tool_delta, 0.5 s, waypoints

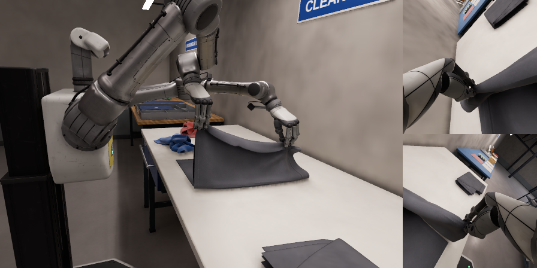R 9 177 821, 0 100 0, 40 0 -92, 0, tips 17 39 134, 26 53 135, 2 52 136, -11 50 131. L 346 263 931, 21 98 7, -53 5 84, 0, tips 17 -43 135, 26 -56 136, 7 -53 136, -11 -51 132. Base. Camera 1227, 1 24 97, 100 -3 0

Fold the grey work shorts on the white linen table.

R504455537498500500500t504532486i493483492m503489494r500501500 L498534530506501506500t502483494i497509497m499506497r500500500 B500500500
